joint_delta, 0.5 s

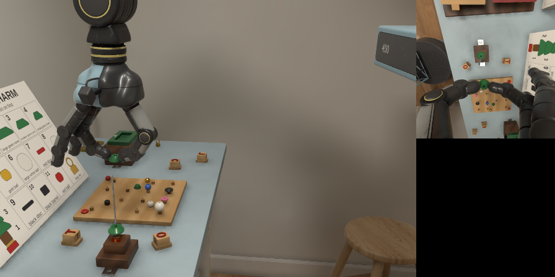R joints -16 44 -13 110 19 27 1, 687 62 985, 3 0 -100, 98 -19 3, 15, tips 0 -23 159, 30 97 175, 0 15 160, -30 98 175. Torso joints 679. Base. Camera 482 778 1261, 4 -95 -31, -100 -4 0

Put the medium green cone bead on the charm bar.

R466508502495504497531486t500504498i500501500m500494497r500500500 B500500500
